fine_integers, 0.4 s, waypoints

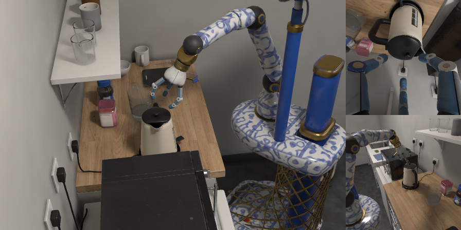R 300 491 297, 32 37 -87, -50 85 18, 75, tips 0 -46 147, 40 23 147, -38 22 146. Camera -639 1542 1290, 51 -60 -61, -78 -62 -4
29955,49102,29666,-6470,26179,4117,7466,0,-4634,14662,3975,2305,14657,-3794,2168,14647

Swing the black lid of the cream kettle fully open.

29027,50361,29109,-3866,26321,4604,6077,0,-3823,14663,3459,1944,14658,-3168,1828,14651
